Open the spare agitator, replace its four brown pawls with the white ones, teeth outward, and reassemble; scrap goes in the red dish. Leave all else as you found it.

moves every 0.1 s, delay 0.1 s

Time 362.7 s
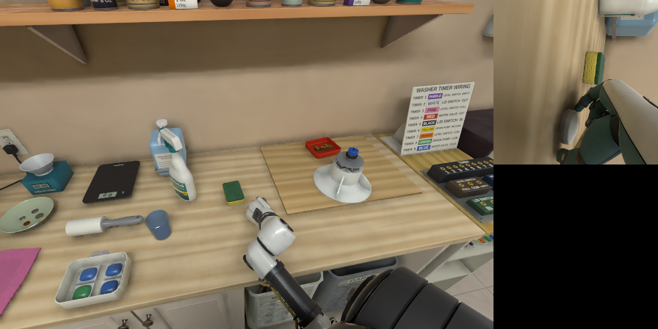C540 R518655368543567561418500558040t515509625i515584625m506544572r490541564l479539558e557634260 E465540

R499484500498502502500m500500501r500500501
R499484502493505505500
R500486503487510511500
R500488504481516517500
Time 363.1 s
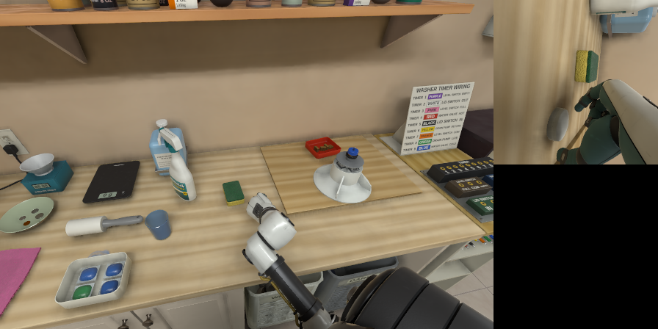C540 R518650368542571556420500560039t515510625i515584625m506544574r490540566l479539559e557634263 E465540

R501489505477520522500
R502490505477521526500
R503492504480520526500
R503496502483518524500
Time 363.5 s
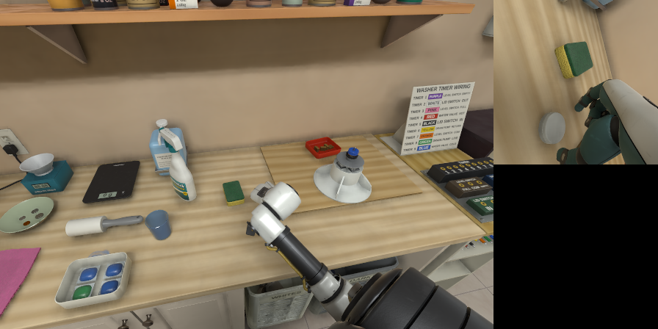C540 R519646369524595518441499581039t515510625i515584625m506544574r490540566l479539559e571624284 E465540

R502499500488514520500
R500501499493510514500
R499502499496506508500
hold
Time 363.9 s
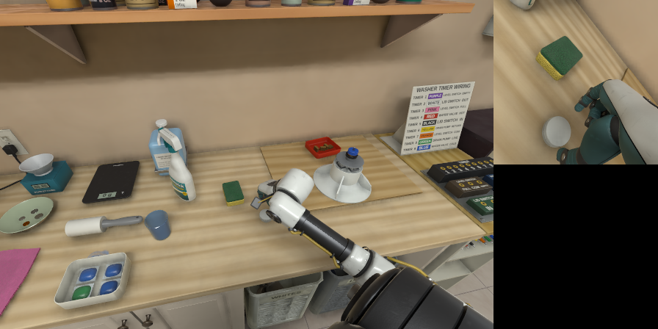C540 R518647368501600501457500590039t515510625i515584625m506544574r490540566l479539559e582615288 E465540

hold
hold
hold
R499502498
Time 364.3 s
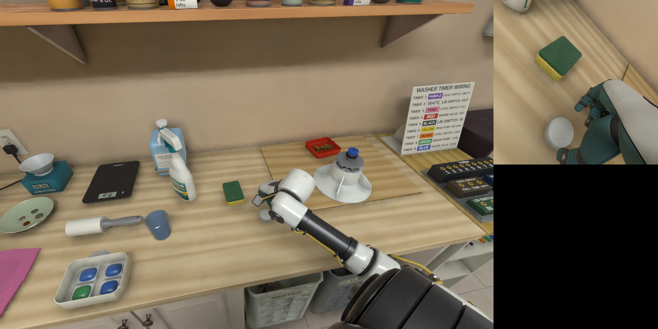C540 R518647368500600500458500591039t515510625i515584625m506544574r490540566l479539559e582615289 E465540

R498506497
R498511497
R498513499
R499512500501500500500
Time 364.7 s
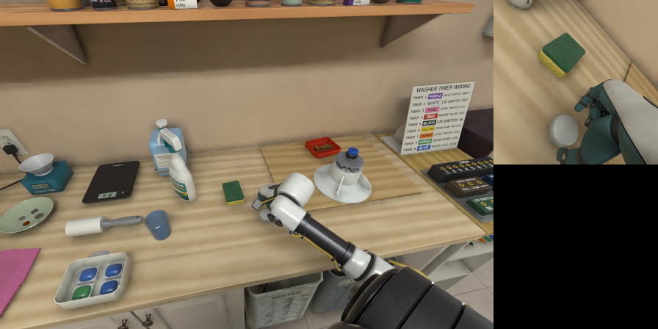C540 R518652368500600500458501591039t515510625i515584625m506544574r490540566l479539559e580618286 E465540

R499508500
R499506499
R499503500
hold
